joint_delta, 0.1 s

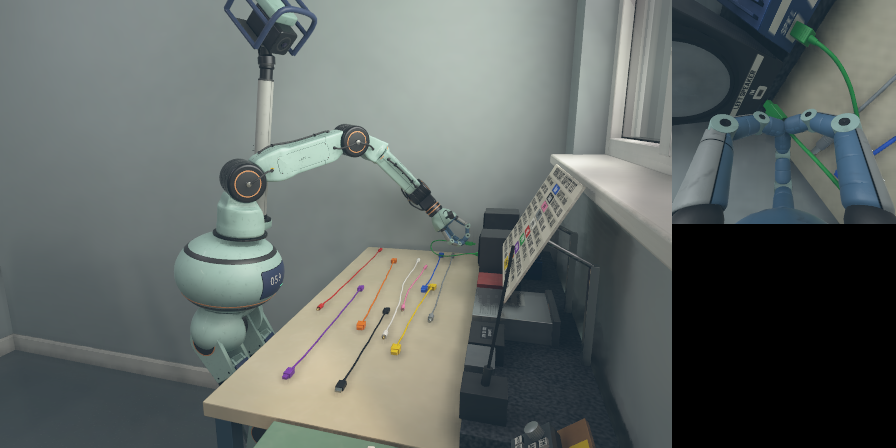R joints -45 63 63 110 -36 97, 601 461 58, 69 -1 -73, -73 -3 -69, 1, tips 0 -6 131, 9 4 132, -9 3 132. Torso joints 286. Base. Camera 692 -1206 487, -32 92 -21, 95 32 -3

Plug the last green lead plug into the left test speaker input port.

R509513483498510496499t500503497i491496494m509497494 B500500500
